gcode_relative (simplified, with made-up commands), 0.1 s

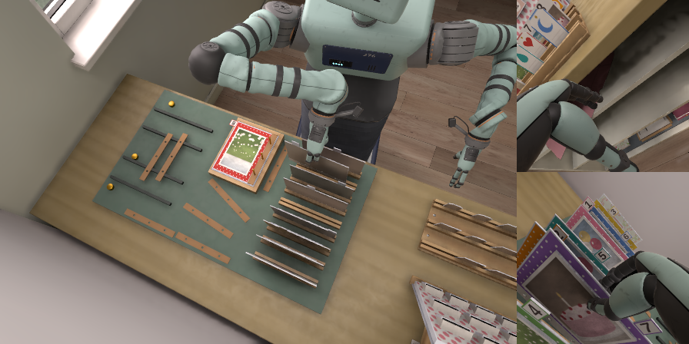R 436 -46 948, -1 0 -100, 98 -18 -1, 0, tips 13 32 104, 17 45 105, 3 45 105. L 287 384 720, -1 0 -100, -100 0 1, 81, tips 13 10 103, 18 -89 104, 3 -90 105. Base. Camera 839 -5 1832, -34 -19 -92, -26 96 -10

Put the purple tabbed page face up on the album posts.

T1 G91 G1 X-1.1 Y-21.0 Z10.8 A0.2 B1.1 C0.0 S0.0
